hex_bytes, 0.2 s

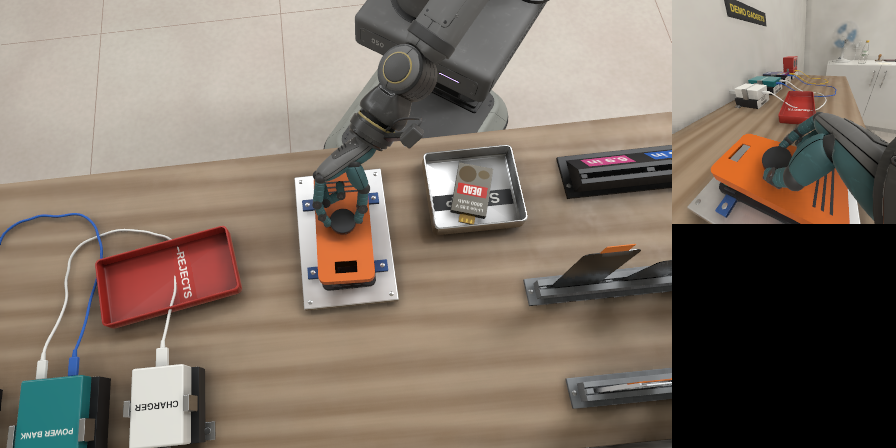R -26 712 276, 7 68 -73, -100 0 -10, 19, tips 13 17 104, 13 60 105, 5 38 53. Camera 1588, -5 94 35, 100 5 0

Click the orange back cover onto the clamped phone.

7D780683D8317EF7D9F2C800800800800800800800800800
